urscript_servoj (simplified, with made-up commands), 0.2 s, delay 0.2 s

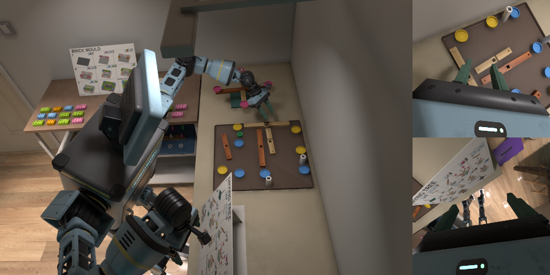R joints 143 42 -87 104 -63 106 -114, 431 -198 403, 0 0 -100, 0 -100 0, 110. L joints 90 99 -85 89 -58 41 -46, 440 627 133, 58 -20 -79, -32 -95 1, 43. Torso joints 429. Base. Camera 727 -471 1274, -35 56 -75, 91 39 -12
right: servoj([2.4986, 0.7410, -1.5149, 1.8187, -1.0988, 1.8498, -1.9854])
right: rq_move(0)
left: servoj([1.5649, 1.7266, -1.4794, 1.5495, -1.0067, 0.7078, -0.7989])
left: rq_move(156)
set_torso([0.429])
set_base([0.000, 0.000, 0.0000])

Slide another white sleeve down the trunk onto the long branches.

left: servoj([1.5410, 1.5057, -1.3932, 1.5031, -1.2494, 0.6435, -0.5065])
